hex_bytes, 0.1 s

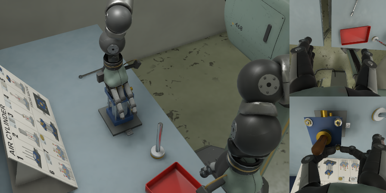R -72 839 802, 0 100 0, 55 -1 -84, 8, tips 0 -14 129, 23 91 138, 0 12 131, -23 89 140. L 193 656 336, 0 100 0, -47 0 88, 126, tips 0 76 145, 23 -74 147, 0 -74 147, -23 -74 147. Base. Camera 996, 3 72 69, 100 -4 0

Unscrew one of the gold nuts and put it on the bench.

800800800800800800EF98008008008008157E480080080080081B7E9800800800800800800000800800800800800800800800800800800800800800800
